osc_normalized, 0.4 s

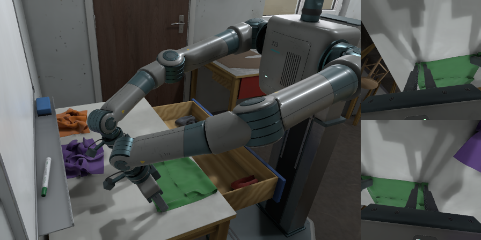R 674 -53 797, -42 -3 -91, 8 -100 0, 18. L 655 130 797, -42 -3 -91, 7 -100 0, 18. Base. Camera 911 714 1469, -40 -77 -49, -90 44 5

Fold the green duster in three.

[-0.005, 0.003, 0.000, 0.005, 0.003, 0.003, 0.81, -0.005, -0.001, 0.000, -0.004, 0.003, -0.001, 0.82, 0.000, 0.000, 0.000]
